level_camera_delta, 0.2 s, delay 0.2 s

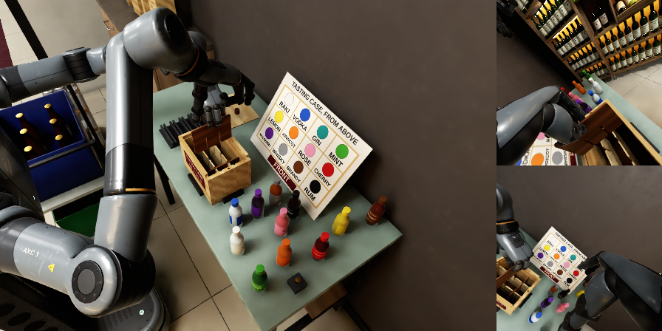R -60 439 525, 0 100 0, 83 0 56, 96, tips 17 -13 122, 29 106 123, 6 107 125, -13 40 67. L -115 651 706, 4 100 -4, -51 6 86, 0, tips 17 -39 123, 24 -54 125, 6 -53 124, -13 -42 57. Base. Camera 911, 0 77 64, 100 1 0

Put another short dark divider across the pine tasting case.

R500500500t500500500r500500500 L497520502499504500501t504474488i499516493m500512494r500501500 B500500500
